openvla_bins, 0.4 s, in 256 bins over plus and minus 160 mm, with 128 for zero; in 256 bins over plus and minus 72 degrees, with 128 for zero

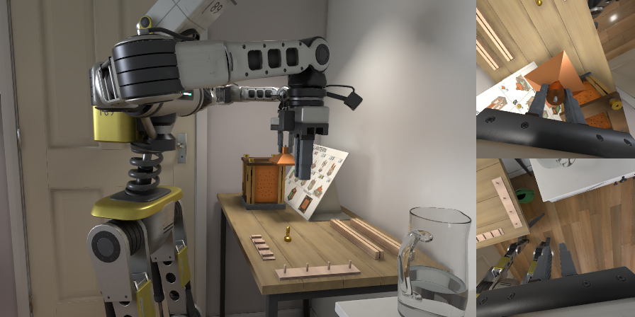R 120 25 626, -2 99 15, 13 15 -98, 16. L 181 -34 1289, -2 99 14, -85 -9 52, 29. Base. Camera 1199, 2 -99 -14

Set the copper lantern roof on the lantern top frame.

128 128 128 128 128 128 36 103 108 192 128 132 128 40 128 128 128
